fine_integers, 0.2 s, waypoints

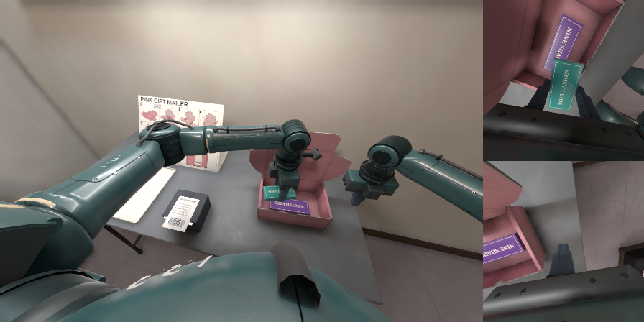R 470 -269 112, 1 -11 -99, 1 -99 11, 0. L 437 -27 136, -2 0 -100, -96 -26 2, 49. Base. Head 14 44. Camera 109 20 564, 70 17 -69, 24 -97 0
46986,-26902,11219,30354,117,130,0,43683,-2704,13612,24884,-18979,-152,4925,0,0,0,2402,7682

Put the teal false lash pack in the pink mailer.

46985,-26860,11139,30372,313,-3,22,47162,-10603,11612,23604,-20580,28,4082,-4,-36,2,2375,7682
